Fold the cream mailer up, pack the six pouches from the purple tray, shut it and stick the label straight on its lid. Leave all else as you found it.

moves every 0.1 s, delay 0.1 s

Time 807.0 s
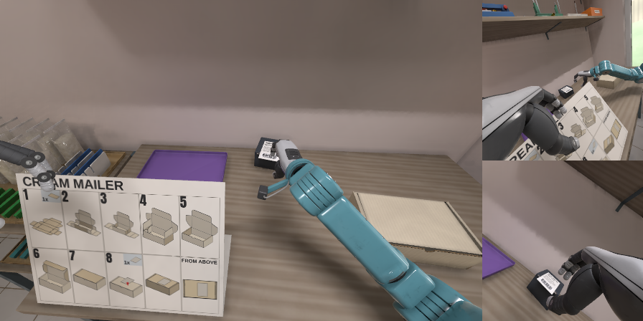C540 R525594359491582557505444582042t515518624i521575626m504576625e581602272 L424555295544589491449517416050t515486624i521420625m504421626e365532214 E496540

R489518519512512494500t500503500i500495500m500495500
R489519519512511493500i500497500m500499500
R491520520513510494500t501515497i500490498m500495498
R495521521514508495500t500502500i500499500m500498500e481500503
R499522520514505496500t501509498i500493498m500495499e490498505
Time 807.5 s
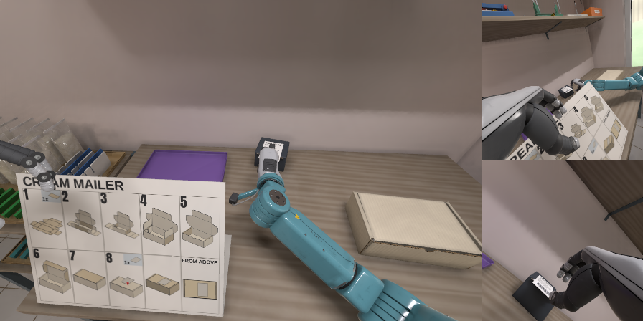C540 R520604371513567573513426566024t515529623i521566625m504569625e566606271 L424555295544589491449517416050t515486624i521420625m504421626e365532214 E496540

R503520517513502497500t500494502i500504501m500501501
R503513512509500498500t500495501
R502507507505499499500
R501503503i500501500
hold
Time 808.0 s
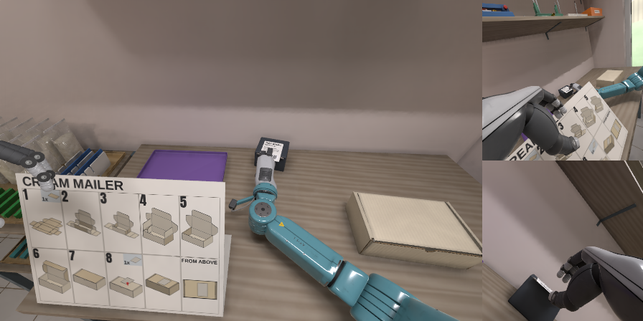C540 R521611378518553583511415552030t515525624i521569625m504569625e563605273 L424555295544589491449517416050t515486624i521420625m504421626e365532214 E496540

hold
hold
hold
R501500500
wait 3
R502505508503501499500
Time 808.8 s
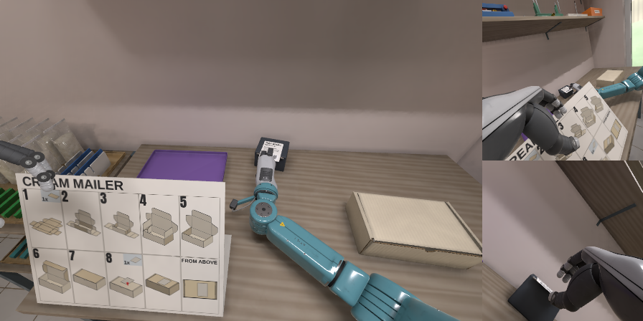C540 R522611378517553583511415552030t515524624i521569625m504570625e563605273 L424555295544589491449517416050t515486624i521420625m504421626e365532214 E496540

R505510516505501499500
R505510518504500499500
R505507516503500499500
R504503514
R504502513
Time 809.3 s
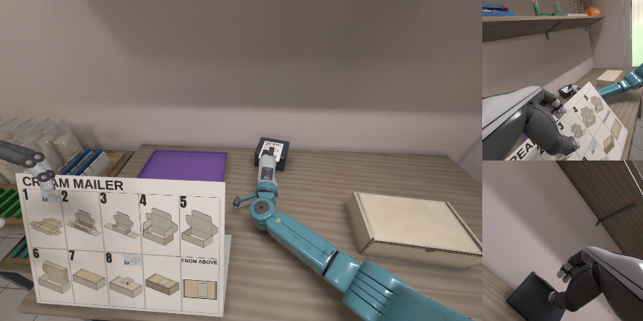C540 R524615386519547586510412546030t515524624i521569625m504570625e560602278 L424555295544589491449517416050t515486624i521420625m504421626e365532214 E496540

R504501513
R504500512
R502501507
hold
R500500500
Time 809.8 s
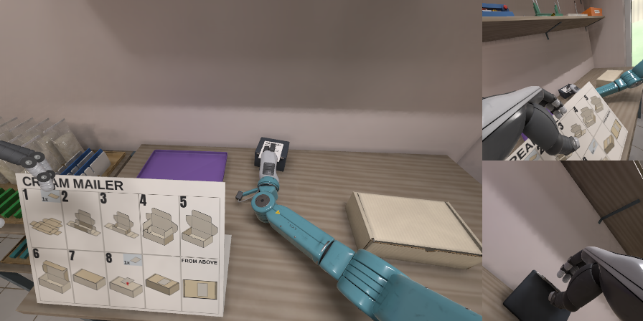C540 R526615391519547586510412546030t515524624i521569625m504570625e558599281 L424555295544589491449517416050t515486624i521420625m504421626e365532214 E496540

hold
Rt500503500i500498500m500497500
Rt500505500i500496500m500495500
Ri500496500m500495500
Rt500504500i500495500m500495500
Rt500504500i500495500m500495500
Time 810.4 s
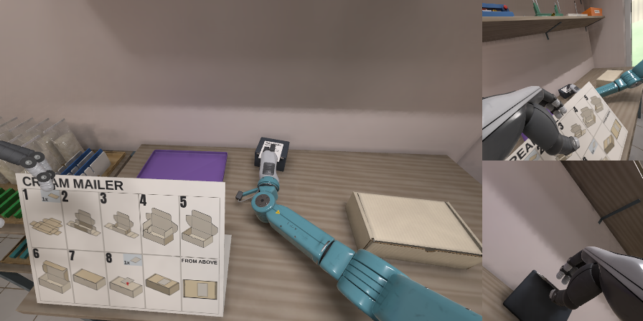C540 R526615391519547586510412546021t515529624i521565625m504565625e558599281 L424555295544589491449517416050t515486624i521420625m504421626e365532214 E496540

Ri500495500m500495500
Rt500503500i500495500m500494500
Rt500504500i500495500m500494500
Ri500495500m500494500
Rt499504500i500495500m500494500
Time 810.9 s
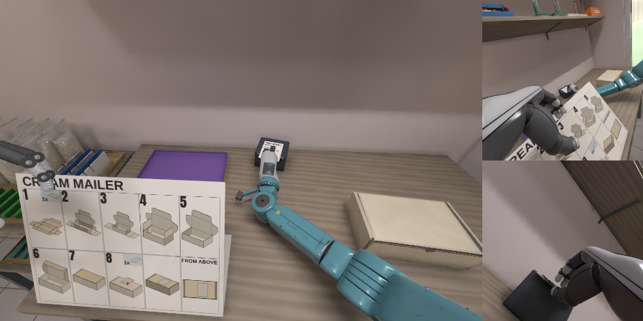C540 R526615391519547586510412546008t516534624i521557625m504556626e558599281 L424555295544589491449517416050t515486624i521420625m504421626e365532214 E496540

Rt499504500i500495500m500495500
Rt500504500i500495500
Rt500501500i500497500
Rt502514495i499491496m501494497
Rt503527487i498483491m501489494
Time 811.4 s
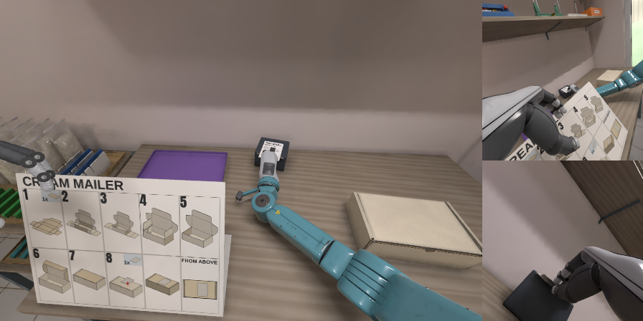C540 R526615391519547586510412546000t515537625i521552626m504552626e558599281 L424555295544589491449517416050t515486624i521420625m504421626e365532214 E496540

Rt505537479i498477486m501486491
Rt505534481
Rt504534481m501485491
Ri497477487m501485492
Rt505534481
